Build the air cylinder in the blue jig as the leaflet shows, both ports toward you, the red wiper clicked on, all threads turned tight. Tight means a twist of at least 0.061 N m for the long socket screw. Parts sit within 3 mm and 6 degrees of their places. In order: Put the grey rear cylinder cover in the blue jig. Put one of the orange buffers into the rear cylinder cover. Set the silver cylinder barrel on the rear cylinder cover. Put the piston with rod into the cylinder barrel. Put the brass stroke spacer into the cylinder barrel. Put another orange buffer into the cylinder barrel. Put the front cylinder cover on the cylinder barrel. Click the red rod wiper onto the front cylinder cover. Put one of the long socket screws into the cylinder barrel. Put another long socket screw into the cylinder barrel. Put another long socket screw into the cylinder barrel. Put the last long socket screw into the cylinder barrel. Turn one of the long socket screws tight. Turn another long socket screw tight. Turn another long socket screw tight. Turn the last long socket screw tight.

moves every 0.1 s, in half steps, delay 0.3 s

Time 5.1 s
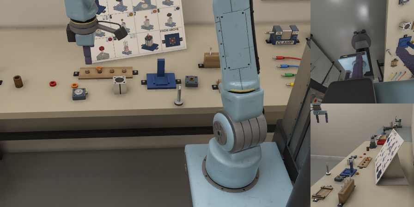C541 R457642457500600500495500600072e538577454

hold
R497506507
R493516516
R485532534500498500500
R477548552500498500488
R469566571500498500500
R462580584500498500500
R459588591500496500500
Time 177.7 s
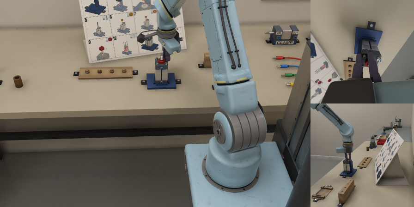C541 R510700547501600500559500419012e538595492

R502500500500482500500
R504500501500570500500
R504500501500610500500
R504500501500616500500e470496486
R504500499500616500500
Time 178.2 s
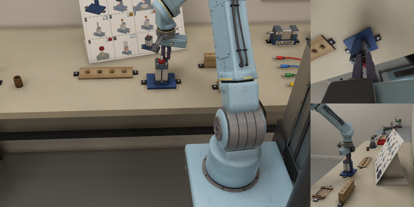C541 R510700547500600500597500476007e543595494

R504500499500600500510
R500498500500516500505
R495500503500432500500
R495500503500390500500e535506519
R494500501500384500500
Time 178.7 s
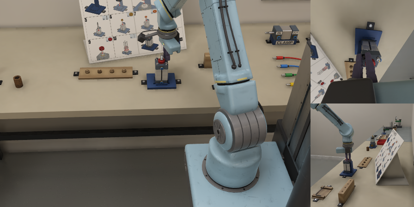C541 R511700547501600500530500404007e535594490

R496500499500384500500
R495500497500400500488
R500500498500478500500
R504500499500568500500e486496493
R504500499500610500500
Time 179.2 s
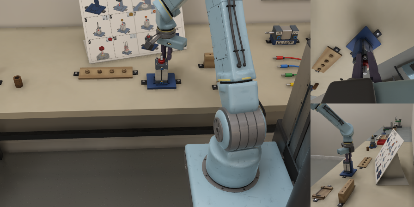C541 R510700547500600500593500462012e542595493

R506500501500620500500
R506500499500618500500
R504498499500602500510e475498489
R498498500498520500505
R495500503500432500500
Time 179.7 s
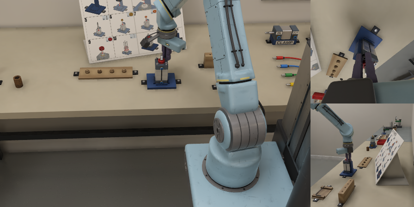C541 R511700547501600500564500423007e538595492

R495500503500390500500
R492500502500382500500
R494500499500380500500e536506516
R497500497500398500490
R502500500500480500500
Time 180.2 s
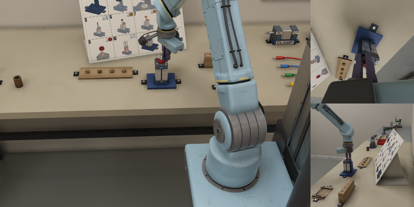C541 R510700547501600500575499434007e539595493

R502500502500570500500
R504500501500610500500
R506500499500616500500e472494486
R506500499500618500500
R504500499500602500510
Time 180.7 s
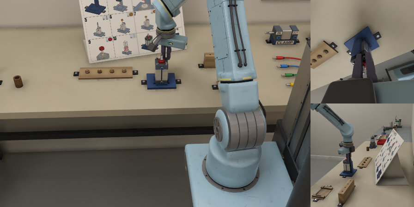C541 R510700547501600500591499458007e541595493

R498500500500520500505
R495500503500432500500e523504511
R497500503500390500500
R496500501500382500500
R493500497500382500500
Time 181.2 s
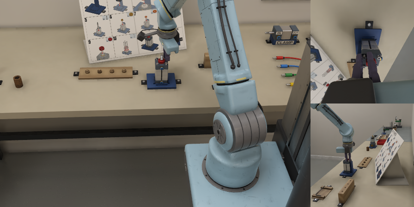C541 R511700547501600500541499409012e536595491

R495500497500400500488e530504514
R502500498500482500500
R504500501500570500500
R504500501500610500500
R504500501500618500500e470496484
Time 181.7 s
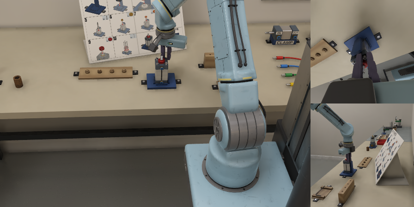C541 R510700547500600500598500482007e543595494

R506500499500618500500
R506500499500610500500
R502498500500568500500
hold
R500498500
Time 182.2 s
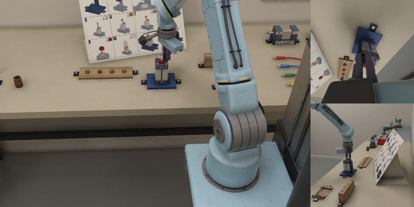C541 R511700547501600500536499407007e534594490

hold
hold
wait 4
R497498503500452500510
R495498503500402500505e532502515
R493498504500386500500
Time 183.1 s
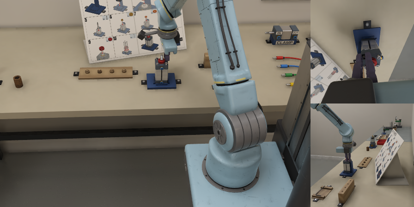C541 R511700547501600499517499401007e533594490

R494500501500382500500
R493500497500382500500
R497500497500400500488e532504513
R502500498500482500500
R504500501500568500500
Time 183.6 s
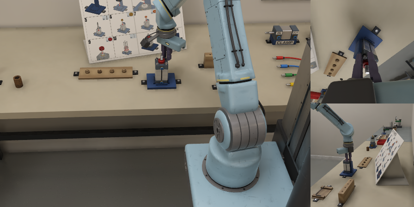C541 R510700547501600500583499444012e540595493

R504500501500610500500
R506500499500618500500e470496486
R506500499500618500500
R504500499500600500510
R498500500500518500505
